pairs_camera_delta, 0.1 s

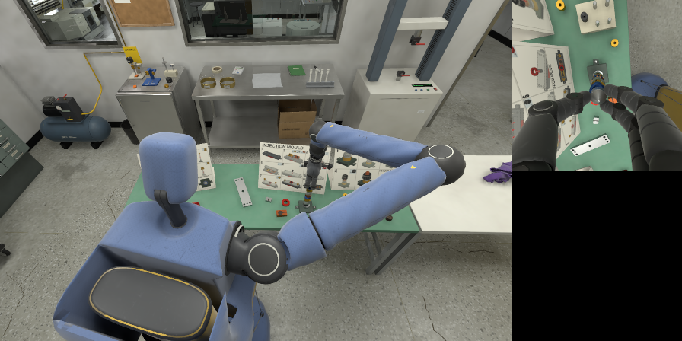R 291 65 1267, 4 66 75, -27 73 -63, 17, tips 0 -21 176, 15 21 178, -15 17 177. Base. Camera 2012, -3 -67 -74

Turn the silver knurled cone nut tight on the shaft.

position x=+1 y=-1 z=+0 rotation rx=+1.2 ry=+16.4 rz=+18.4 grip=-15 thumb thumb_x=+0 thumb_y=+9 thumb_z=-3 index index_x=+0 index_y=-8 index_z=-2 middle middle_x=+0 middle_y=-7 middle_z=-3 | base forward=+0 left=+0 turn_left=+0.0
